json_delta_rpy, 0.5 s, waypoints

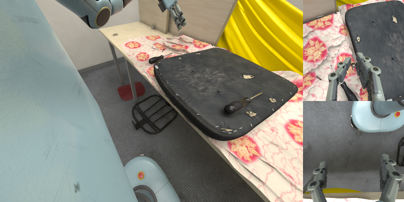R 217 -241 744, 0 0 -100, 0 100 0, 104. L 591 502 940, 49 -41 -77, -51 -85 13, 12. Camera 116 63 1104, 35 52 -78, 83 -55 0

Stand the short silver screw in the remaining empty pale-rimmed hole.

{"right": {"position": {"x": 0.1, "y": -0.1, "z": -0.1}}, "left": {"position": {"x": 73.9, "y": -92.3, "z": 61.3}, "rotation": {"roll": -11.7, "pitch": -33.9, "yaw": -2.2}, "grip": 0.09}}
